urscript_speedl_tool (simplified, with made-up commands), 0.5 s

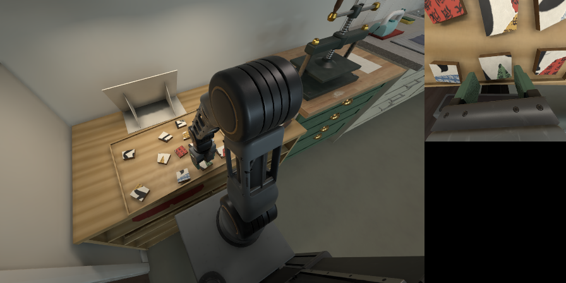R -37 616 348, 1 100 0, 78 -1 62, 67. Base. Head -27 54. Camera 666, 0 81 59, 100 0 0

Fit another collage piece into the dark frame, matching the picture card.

speedl(in_tool([0.008, 0.007, 0.037, 0.01, 0.01, 0.02]), a=5)
rq_move(73)
set_base([0.000, 0.000, 0.000])
set_head([0.00, 0.00])
